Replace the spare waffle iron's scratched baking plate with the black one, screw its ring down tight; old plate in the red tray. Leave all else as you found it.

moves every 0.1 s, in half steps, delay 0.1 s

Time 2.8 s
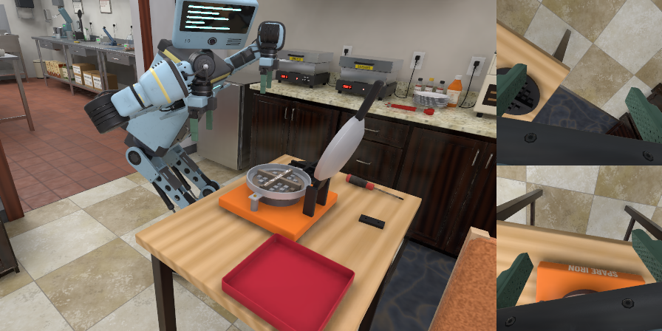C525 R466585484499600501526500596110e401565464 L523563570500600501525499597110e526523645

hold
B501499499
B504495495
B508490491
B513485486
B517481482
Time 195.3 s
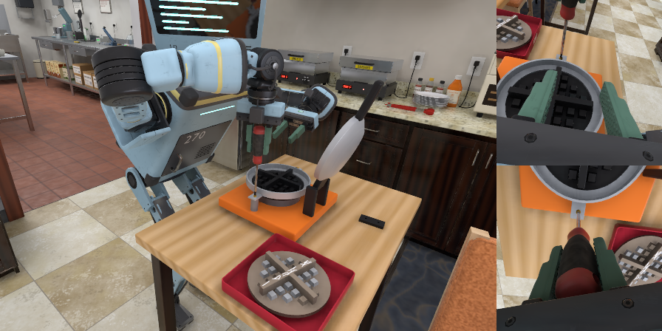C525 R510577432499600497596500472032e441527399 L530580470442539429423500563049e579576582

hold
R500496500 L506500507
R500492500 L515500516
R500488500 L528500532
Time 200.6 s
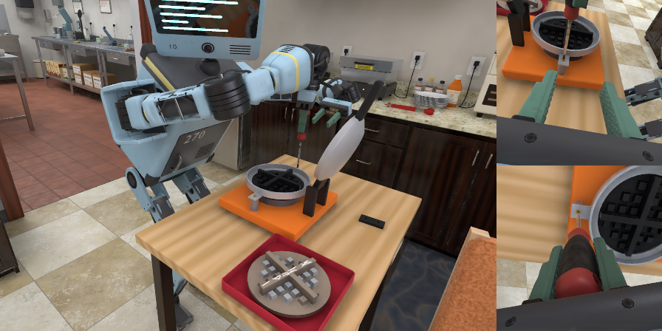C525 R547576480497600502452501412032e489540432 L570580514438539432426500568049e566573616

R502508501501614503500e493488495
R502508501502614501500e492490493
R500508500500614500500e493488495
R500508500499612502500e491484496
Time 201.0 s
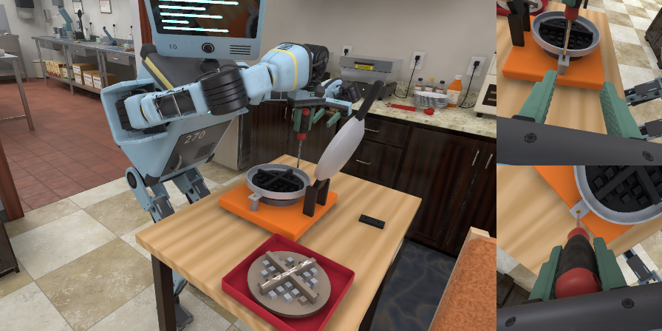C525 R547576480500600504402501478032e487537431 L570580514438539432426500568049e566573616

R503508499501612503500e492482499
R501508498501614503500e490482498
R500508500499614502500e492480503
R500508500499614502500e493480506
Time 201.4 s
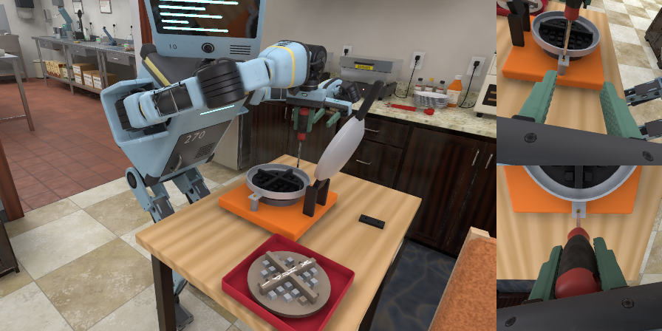C525 R547576480503600503419501559032e485532431 L570579514438539432426500568049e566573616

R501508498501614503500e493478508
R501508498501614503500e493480508
R501508498501612503500e494478510
R499508497501612503500e495476513
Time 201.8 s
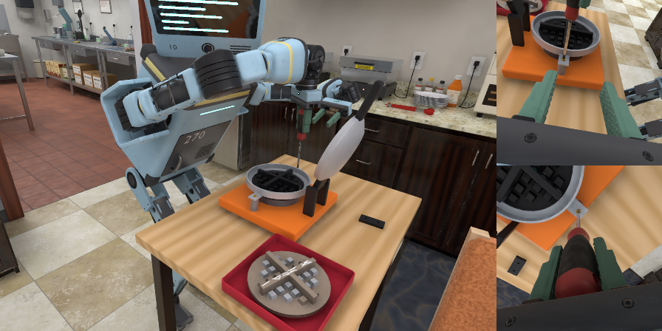C525 R547576480504600501480500598032e484528432 L570579514438539432426500568049e566573616

R498508499501614503500e494478515
R498508499499614502500e494478517
R498508499499614502500e496476522
R498506499501614503500e494476521
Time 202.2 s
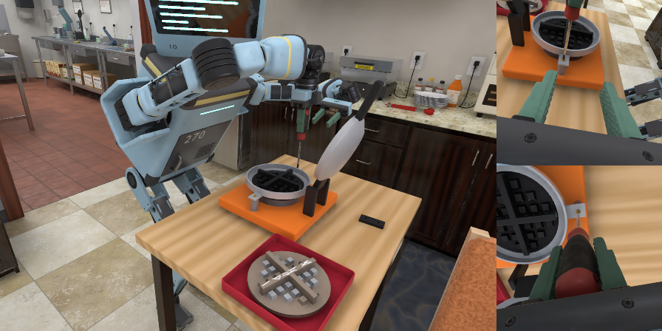C525 R547576480504600498560500580032e482523435 L570580514438539432426500568049e566573616

R498502499501608503500
R498498499499570502500e495482518
R498494499499522502500
R498492499500460500500e498496499
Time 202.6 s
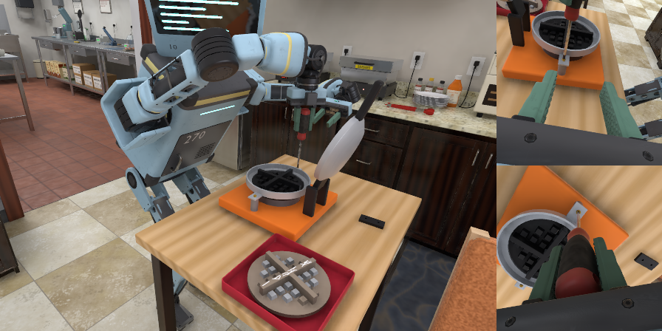C525 R547576480500600496598500519032e481518440 L570579514438539432426500568049e566573616

R502494501500410500500e501510487
R502496501498386499500
R502498501498382499500e506526479
R500500500500382500500 L500500500
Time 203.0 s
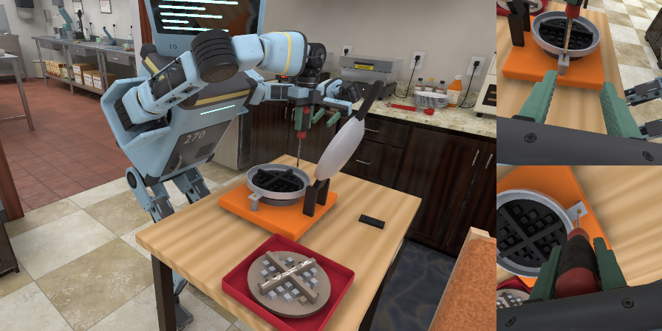C525 R547575480503600497565500576032e482521436 L570580514438539432426500568049e566573616

R499500502500382500500e507526481
R501500503498382499500
R499500502498382499500e509526488
R499500502500382500500
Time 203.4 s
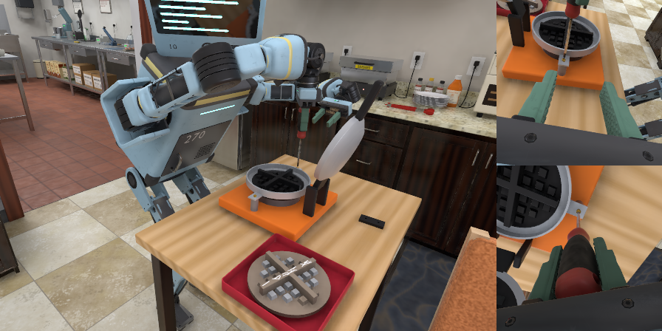C525 R547574480504600500493500600032e483526433 L570579514438539432426500568049e566573616

R500500500500382500500e509524493
R500500500498382499500
R499500502498382499500
R497500501498382499500e511520500
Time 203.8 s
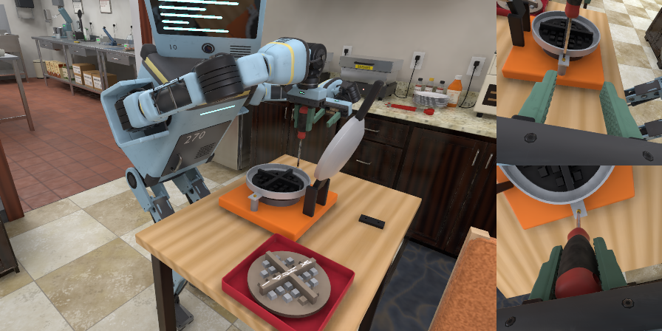C525 R547574480502600503418500557032e485532431 L570579514438539432426500568049e566573616

R498500499500382500500
R500500500500382500500e509518504
R500502500498382499500
R498500499498380499500e510510508
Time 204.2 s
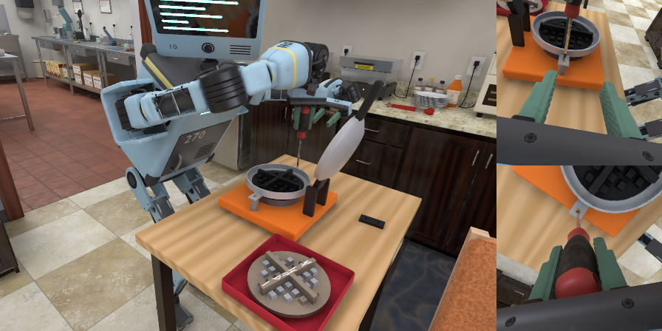C525 R547575480499600504404500472032e488537431 L570579514438539432426500568049e566573616

R498500499500380500500
R501500498500382500500
R501500498498382499500e508510507
R501500498498382499500
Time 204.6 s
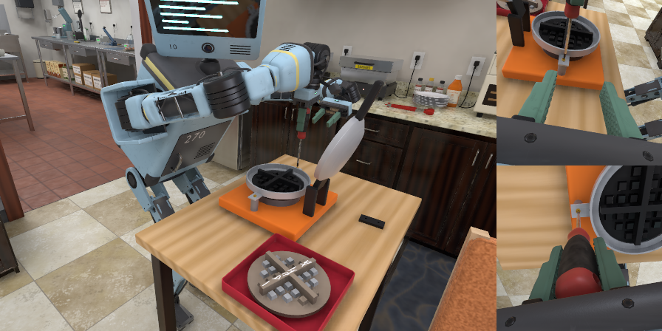C525 R547575480496600502462500407032e490540433 L570579514438539432426500568049e566573616

R500498500500388500500
R500500500500426500500e503504503
R500500500500472500500
hold
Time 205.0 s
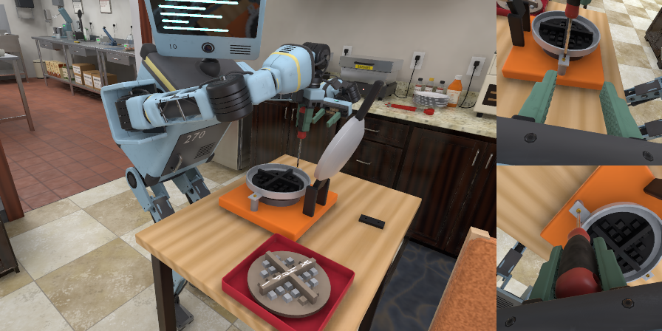C525 R547575480496600499536500407032e491542434 L570580514438539432426500568049e566573616

hold
R500502500
R500502500501500498500e495490496
R500504500e491484495
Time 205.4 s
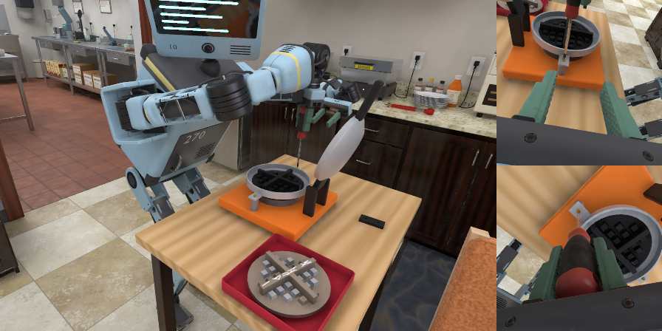C525 R547575480497600499538500408032e490541433 L570579514438539432426500568049e566573616

R500504500e494486498
R500508500
R500510500500506500500
R500510500500528500500
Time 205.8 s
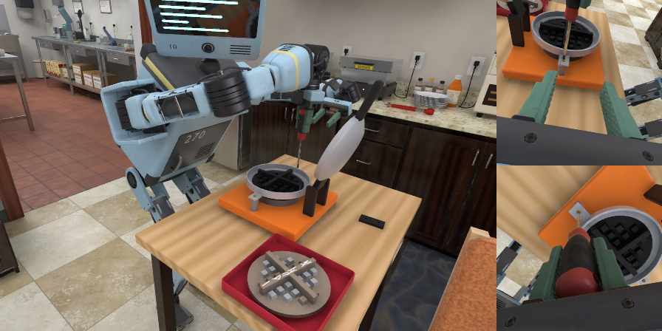C525 R547576480497600499537500407032e490539433 L570579514438539432426500568049e566573616

R500510500500556500500
R502510501502584501500e497496497
R502510501502602501500e493490495
R502510501502612501500e493488495
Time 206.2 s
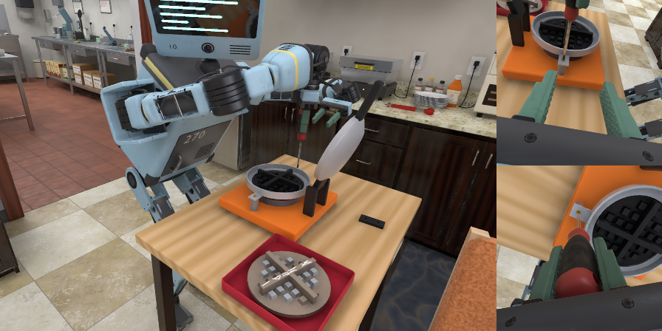C525 R547576480497600501480500402032e489537432 L570579514438539432426500568049e566573616

R502510501500614500500e493490495
R502510501500614500500e491488495
R502510501500614500500e491488495
R502510501502612501500e490486494
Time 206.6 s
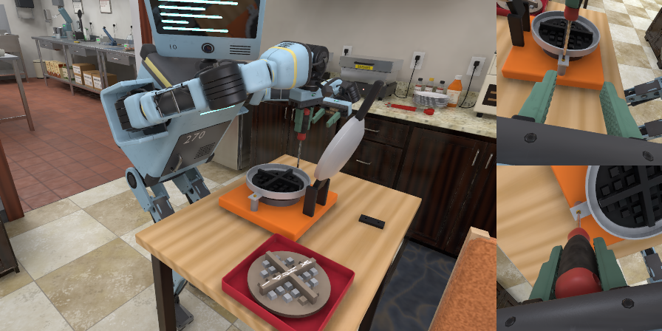C525 R547576480499600503419501442032e487535432 L570579514438539432426500568049e566573616

R502510501502612501500e490480498
R502510501499610502500e493492497
R500510500499606502500e496496499
R501510498501606503500e494488500
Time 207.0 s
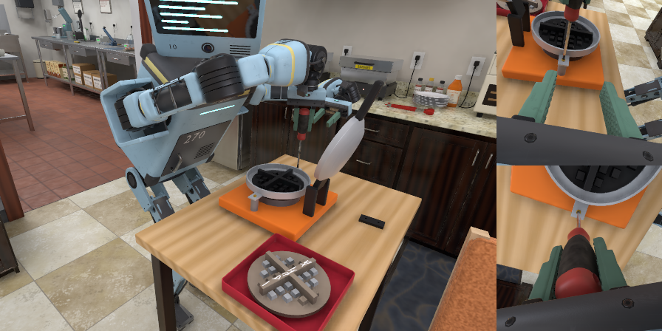C525 R547576481502600503404501529032e485531431 L570579514438539432426500568049e566573616

R501510498501610503500e492482503
R500510500501614503500e493478508
R500510500499614502500e494480510
R500510500501612503500e493478512
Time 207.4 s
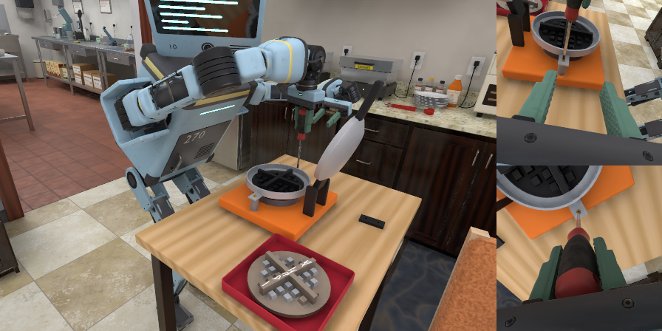C525 R547576480504600502449500586032e484527432 L570579514438539432426500568049e566573616

R501510498501612503500e492476514
R500510500501614503500e495478518
R498510499501614503500e495476519
R498510499501614503500e494476521
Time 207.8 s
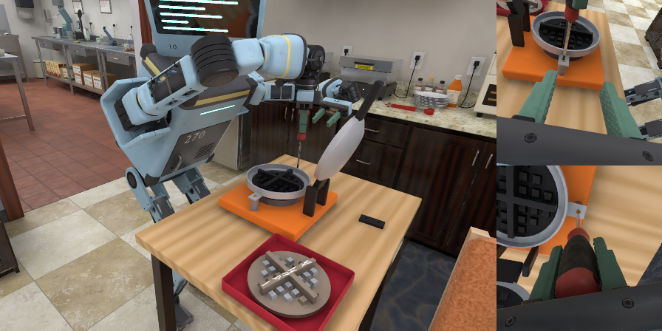C525 R547576480504600499540500592032e481520436 L570579514438539432426500568049e566573616

R498510499501614503500e495476524
R498506499501614503500e494476526
R498502499499610502500
R498498499499574502500
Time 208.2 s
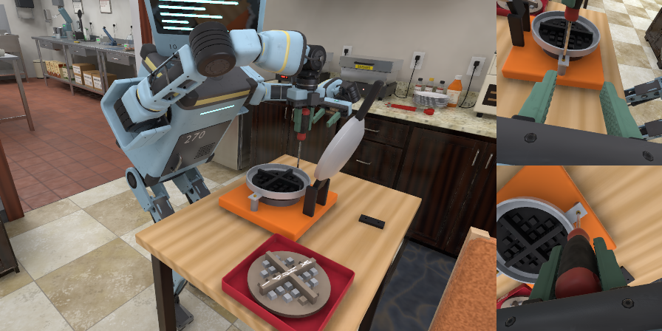C525 R547576480502600498592499540032e480516440 L570579514438539432426500568049e566573616

R498492499e501500503
R500492500499466502500e514536473
R502496501500412500500e522554459
R503498499500388500500
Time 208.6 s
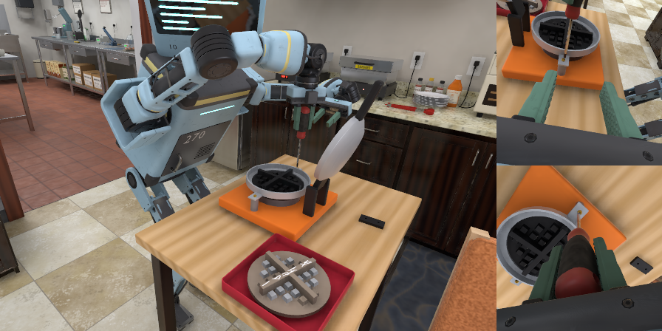C525 R547575480501600497592500539032e481517440 L570579514438539432426500568049e566573616

R500498500498384499500
R499500502498382499500e506526483
R499500502500382500500
R499500502500382500500e507524488
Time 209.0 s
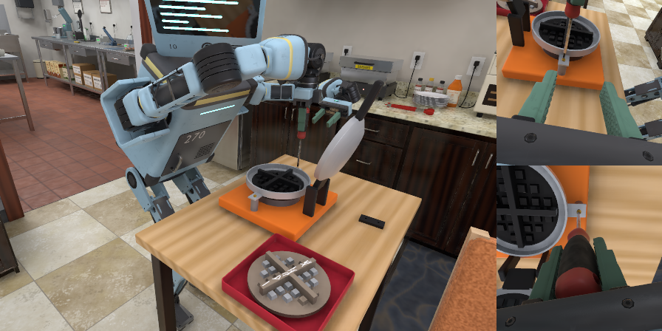C525 R547575480503600499528500596032e484525434 L570579514438539432426500568049e566573616

R502500501498382499500
R500500500498388499500e506514496
R499502502500394500500
R499500502500392500500e507514498
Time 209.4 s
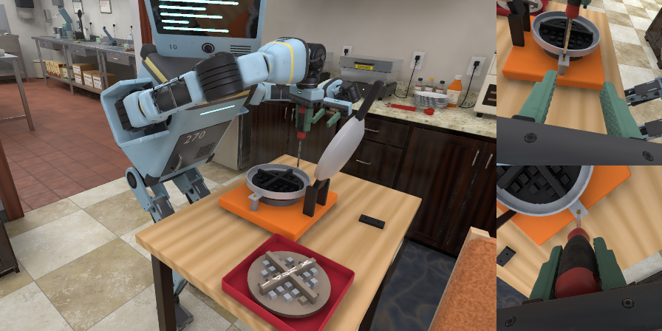C525 R547575480503600502437500578032e485531431 L570579514438539432426500568049e566573616

R500500500498388499500
R499498502498384499500
R497500501500382500500e510518502
R498500499500382500500
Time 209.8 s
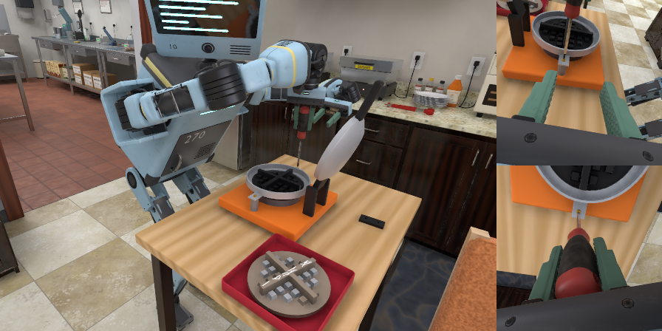C525 R547575481501600503401500514032e487535431 L570579514438539432426500568049e566573616

R498500499498382499500
R500500500498380499500e509516505
R501500498500382500500
R501500498500382500500e505510504
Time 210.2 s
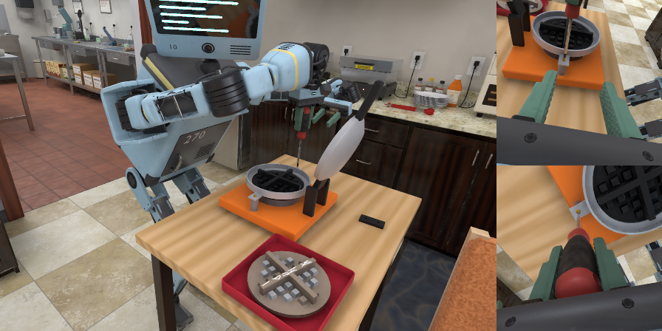C525 R547575480497600502435500424032e489539432 L570579514438539432426500568049e566573616

R500500500498382499500
R500500500498382499500
R500500500500382500500e505508504
R501500498500408500500
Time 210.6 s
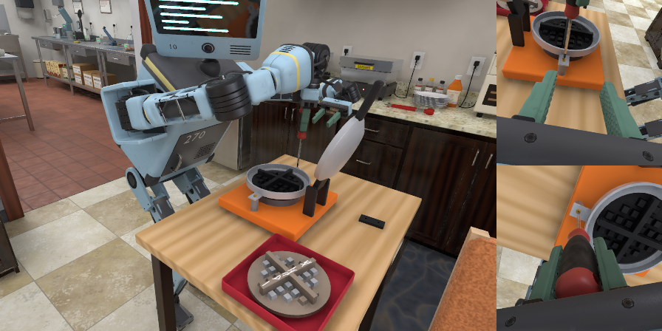C525 R547575480497600500519500402032e491542433 L570579514438539432426500568049e566573616

R501500498500456500500
R500500500500488500500
hold
hold
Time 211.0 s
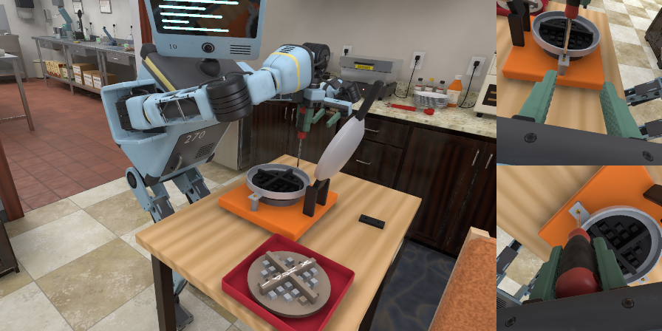C525 R547575480497600499538500408032e491542433 L570579514438539432426500568049e566573616

R500502500
Re494490498
R500504500
R499504502e493486497
R499508502501500498500
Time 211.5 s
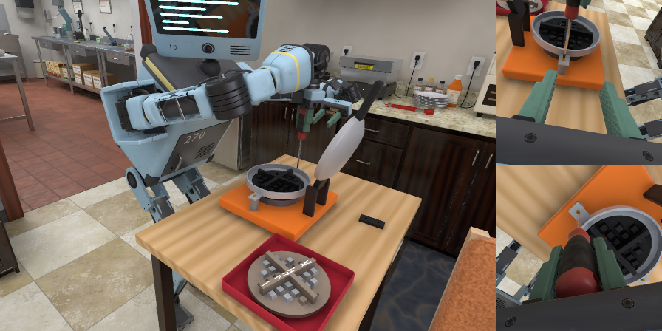C525 R547575480497600499538500408032e490541433 L570580514438539432426500568049e566573616

R500510500501504498500
R500510500502528501500
R500510500502556501500
R500508500502584501500e497494497
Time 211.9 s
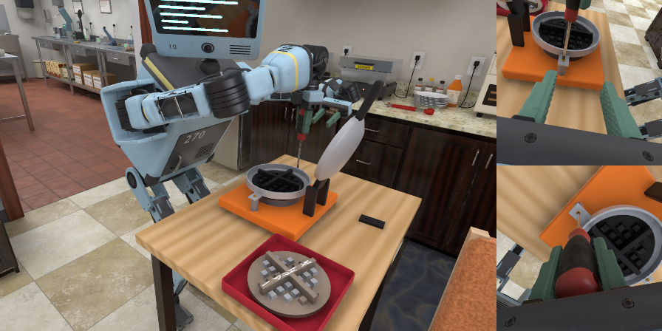C525 R547576480498600500524500403032e489540432 L570579514438539432426500568049e566573616

R499508502502602501500e496488499
R501508503501612503500e493488497
R501508503501614503500e494488498
R500508500502614501500e492490493
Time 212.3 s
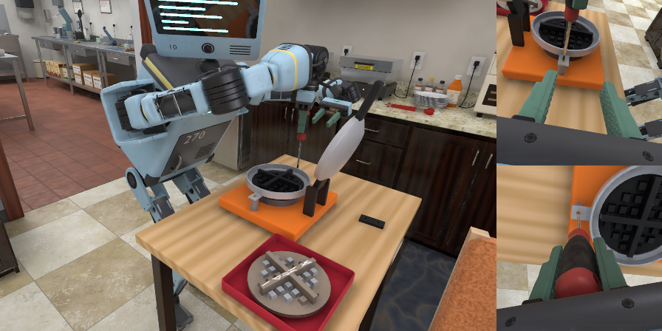C525 R547576480498600502450500413032e488536432 L570579514438539432426500568049e566573616

R500508500500612500500e491488495
R502508501501612503500e492486499
R502508501501612503500e493482502
R500508500499610502500
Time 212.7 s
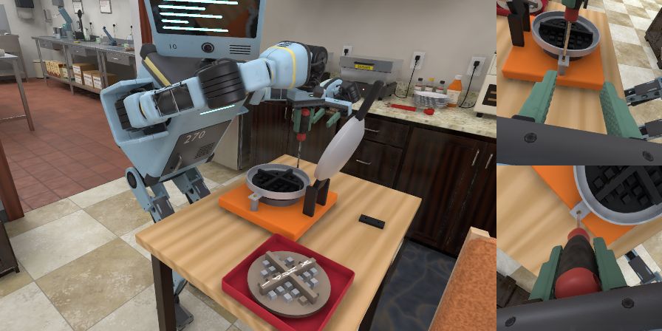C525 R547576480500600503402501479032e486532431 L570579514438539432426500568049e566573616

R500508500499606502500
R500508500501608503500
R500508500501610503500
R500508500501612503500
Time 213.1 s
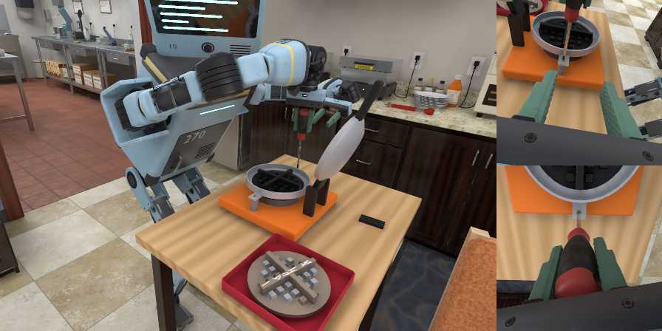C525 R547576480502600502418501557032e485529432 L570579514438539432426500568049e566573616

R500508500501614503500e492478510
R500508500501614503500e491472514
R498508499501612503500e492474514
R498508499501612503500e494478515
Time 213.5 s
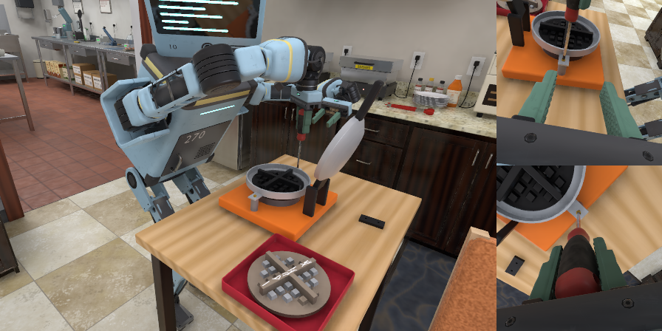C525 R547576480503600501478500597032e483525433 L570579514438539432426500568049e566573616

R498508499501614503500e495476519
R500508500501614503500e496476522
R500508500499614502500e496478522
R498506499499614502500e495476524
